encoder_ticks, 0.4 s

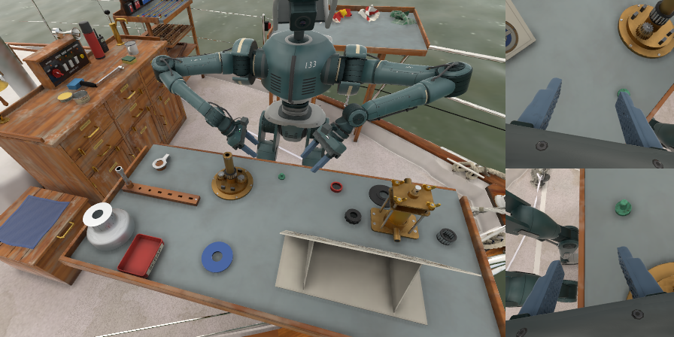R joints 103 64 -119 129 -62 42 -55, 315 -112 986, -12 66 -75, 99 17 -1, 63. L joints 120 60 -124 133 -100 35 23, 410 115 1056, 39 -54 -74, -81 -58 0, 63. Torso joints 436. Base. Camera 1048 118 1724, -63 -21 -75, -26 96 -5
3214,2772,689,3517,1338,2523,1427,63,3412,2732,643,3563,909,2448,2312,63,436,0,0,2048

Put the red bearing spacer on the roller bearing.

3202,2517,684,3451,1267,2378,1620,63,3468,2990,657,3574,1053,2584,2080,63,435,0,0,2048
